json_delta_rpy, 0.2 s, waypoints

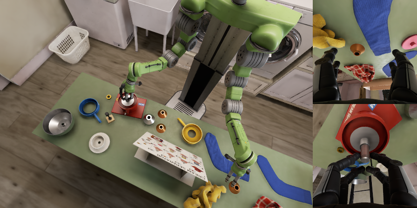R 577 -305 170, 40 -16 -90, 39 92 0, 22, tips 18 -18 147, 18 20 146, -18 9 143, -18 -7 143. L 509 543 113, 6 38 -92, -99 17 0, 126, tips 18 74 147, 18 -74 147, -18 -74 147, -18 74 147. Base. Camera 837 148 1080, -35 -25 -90, -63 78 3

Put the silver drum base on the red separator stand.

{"right": {"position": {"x": 0.0, "y": 0.1, "z": -0.1}, "grip": 0.32, "thumb": {"thumb_x": 0.0, "thumb_y": -10.2, "thumb_z": 0.0}, "index": {"index_x": 0.0, "index_y": 9.2, "index_z": 0.0}, "middle": {"middle_x": 0.0, "middle_y": 15.8, "middle_z": 2.6}, "ring": {"ring_x": 0.0, "ring_y": -17.9, "ring_z": 2.6}}, "left": {"position": {"x": 0.1, "y": -0.1, "z": 0.0}}, "base": {"forward": 0.0, "left": -0.1, "turn_left": 0.0}}
